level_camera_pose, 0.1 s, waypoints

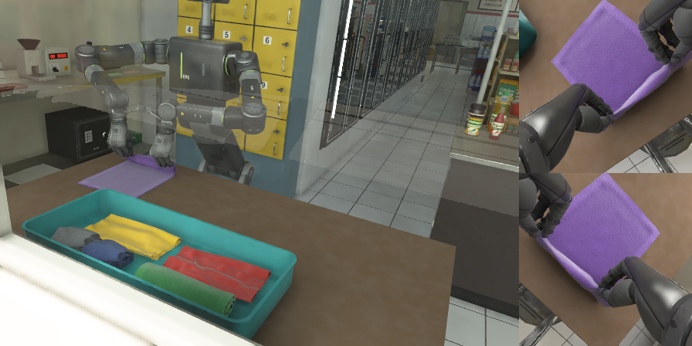R -468 606 1583, 22 83 52, -15 55 -82, 0, tips 14 39 124, 21 54 126, 5 52 125, -13 47 122, -27 49 109. L -313 605 1517, 22 83 52, 49 -55 68, 0, tips 16 -38 125, 22 -52 126, 5 -51 125, -12 -47 122, -28 -49 110. Base. Camera 1463, 3 38 92, 100 -9 0
R383652646522583552485555418000t500500500i500500500m500500500r500500500l500500500 L422651629522583552549445568000t500500500i500500500m500500500r500500500l500500500 B500500500

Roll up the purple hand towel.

R381654642527573563489567427000t506535481i499478489m500490495r500501500 L420654626527573562545433559000t504461479i497523489m500510494l500499500 B500499500
